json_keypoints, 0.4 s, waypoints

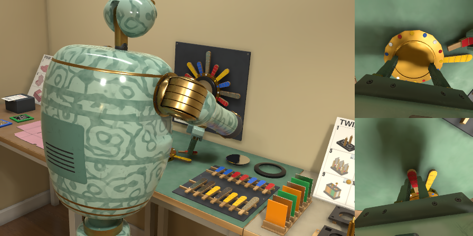R 518 29 30, -14 22 -96, -83 -55 -1, 19. L 443 142 28, 0 0 -100, -9 -100 0, 81. Base. Camera -727 -812 667, 76 56 -31, 60 -80 5
{"right": {"points": [535.0, 2.0, 145.9, 534.2, 39.4, 30.2, 501.9, 17.9, 30.0]}, "left": {"points": [442.9, 141.7, 148.0, 438.9, 91.7, 27.9, 448.0, 191.8, 28.0]}, "base": [0.0, 0.0, 0.000]}

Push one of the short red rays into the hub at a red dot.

{"right": {"points": [533.5, 2.7, 140.4, 525.2, 34.9, 24.6, 508.3, 23.7, 24.5]}, "left": {"points": [442.5, 141.0, 147.4, 437.8, 88.8, 26.9, 448.1, 195.5, 28.0]}}
